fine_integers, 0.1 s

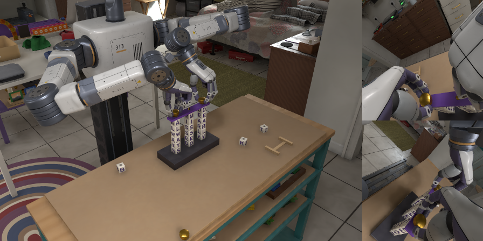R 477 -66 1015, 0 0 -100, -20 98 0, 22, tips 15 26 124, 24 63 125, 7 65 125, -10 40 66, -21 39 59. L 479 62 1016, 0 0 -100, -93 -38 0, 20, tips 15 -28 124, 24 -63 125, 6 -63 125, -10 -40 63, -21 -39 57. Base. Camera 1189 -668 1564, -63 56 -53, 67 74 -1
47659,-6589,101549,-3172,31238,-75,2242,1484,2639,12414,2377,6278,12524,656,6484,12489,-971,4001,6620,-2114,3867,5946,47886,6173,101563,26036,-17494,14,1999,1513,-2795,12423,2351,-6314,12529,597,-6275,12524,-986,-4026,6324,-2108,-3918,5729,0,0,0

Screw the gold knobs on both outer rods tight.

47696,-6591,101547,1836,31355,-71,616,1584,3728,12198,2269,5772,12326,653,5937,12310,-971,4002,6323,-2064,3916,5699,47930,6175,101565,22936,-21395,0,499,1600,-4216,12041,2263,-5413,12330,595,-5477,12230,-986,-4026,6030,-2034,-3965,5546,1,-18,0
